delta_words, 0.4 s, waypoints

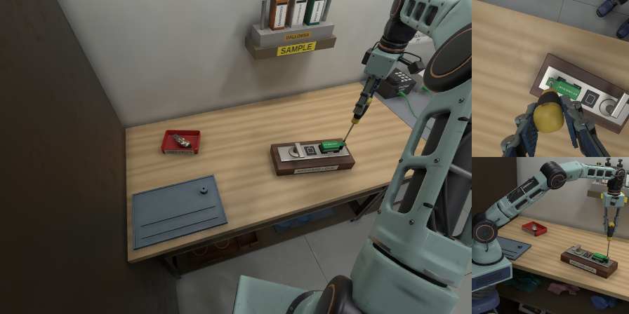R 406 469 595, 2 100 -1, -68 1 -74, 31. Base. Head 12 51. Camera 735, 0 78 63, 100 0 0

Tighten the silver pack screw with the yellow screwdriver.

R right 3 down 2 away 2 cw 45 close 31 B500500500 E499500
